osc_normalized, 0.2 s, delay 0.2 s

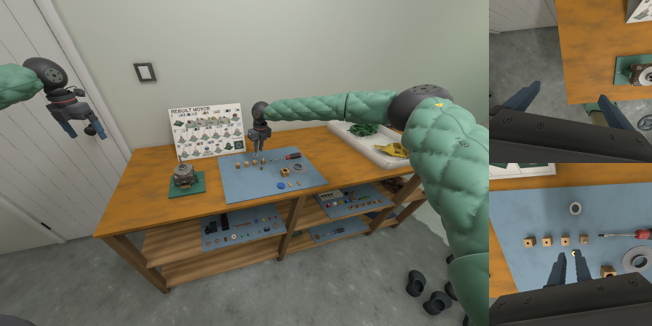R 880 -10 968, 0 0 -100, 48 -88 0, 17. L 656 651 1149, 0 0 -100, 0 -100 0, 110. Camera 149 12 1461, 78 6 -63, 7 -100 0

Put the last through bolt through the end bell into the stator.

[0.010, -0.018, -0.064, 0.000, 0.000, 0.000, 0.69, 0.001, 0.005, -0.004, 0.000, 0.000, 0.000, -1.00]
